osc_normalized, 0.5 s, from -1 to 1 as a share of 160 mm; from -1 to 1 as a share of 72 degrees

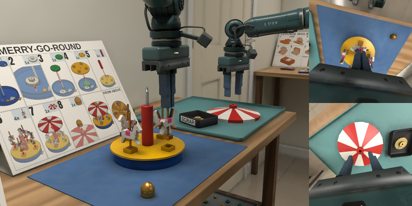R 483 -417 85, -1 0 -100, 26 97 0, 46. L 445 35 140, -2 0 -100, 3 100 -1, 3. Base. Camera 56 610 293, 58 -79 -22, -81 -59 -1

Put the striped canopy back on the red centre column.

[-0.013, -0.001, -0.224, -0.005, -0.004, 0.000, 0.17, -0.008, -0.003, -0.128, 0.000, 0.000, 0.007, 1.00, 0.000, 0.000, 0.000]
